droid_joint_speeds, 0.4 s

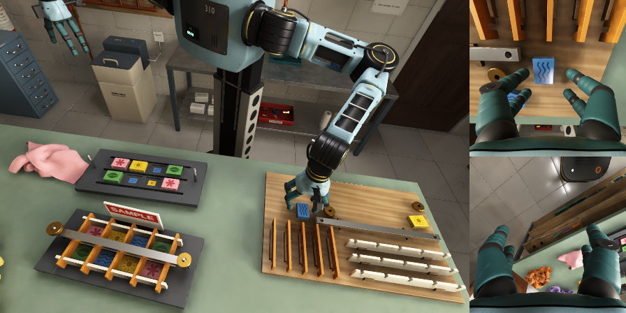R joints 129 84 -115 118 -79 101 124, 383 -360 1096, 0 0 -100, 0 100 0, 112, tips 19 -66 131, 19 66 131, -19 66 131, -19 -66 131. L joints 103 116 -119 113 -103 76 -58, 275 522 895, 0 1 -100, 52 -86 -1, 54, tips 18 35 131, 19 -35 131, -19 -35 131, -19 35 131. Torso joints 739. Base. Camera 715 554 1500, -56 -36 -75, -61 79 7

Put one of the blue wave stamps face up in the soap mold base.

[0.00, 0.00, 0.00, 0.00, 0.00, 0.00, 0.00, 0.00, 0.000, 0.000, 0.000, 0.000, 0.000, 0.000, 0.000, 0.000, 0.000, 0.000, 0.000, 0.000, -0.02, -0.06, -0.05, -0.02, -0.01, -0.07, 0.05, 0.52, 0.000, 0.000, 0.000, 0.000, 0.000, 0.000, 0.000, 0.000, 0.000, 0.000, 0.000, 0.000, 0.000, 0.000, 0.000, 0.000]
